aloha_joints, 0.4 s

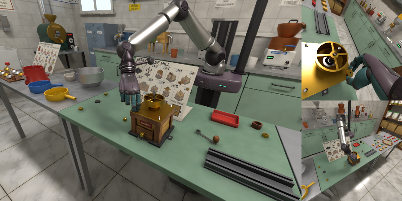R joints 44 52 23 72 23 52 -90, 616 -198 138, 0 0 -100, 70 72 0, 22, tips 16 28 123, 23 65 124, 6 65 123, -10 40 64, -21 39 58. Torso joints 668. Base. Camera 1015 104 419, -78 -44 -45, -51 86 4
[0.774, 0.909, 0.410, 1.249, 0.398, 0.904, -1.568, 0.23, 0.016, 0.028, 0.123, 0.023, 0.065, 0.124, 0.006, 0.065, 0.123, -0.010, 0.040, 0.064, -0.021, 0.039, 0.058, 0.668, 0.000, 0.000, 0.000]

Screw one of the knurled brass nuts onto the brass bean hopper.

[0.768, 0.984, 0.440, 1.111, 0.322, 1.110, -1.708, 0.33, 0.014, 0.022, 0.125, 0.024, 0.070, 0.126, 0.007, 0.070, 0.125, -0.010, 0.040, 0.065, -0.021, 0.039, 0.059, 0.668, 0.000, 0.000, 0.000]
